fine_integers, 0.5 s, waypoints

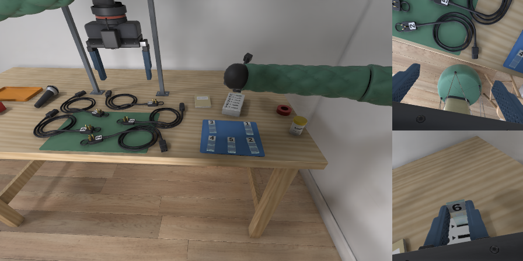R 900 -224 99, 81 -31 -50, -36 -93 1, 25. L 619 168 264, 0 0 -100, 0 -100 0, 110. Camera 147 -2 464, 76 -2 -64, -3 -100 0
89983,-22359,9931,25265,-4561,14525,2494,61946,16790,26448,-31404,0,35,11000

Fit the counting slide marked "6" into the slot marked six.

89916,-22327,8774,25264,-4563,14534,0,61926,16769,26458,-31403,1,19,11000
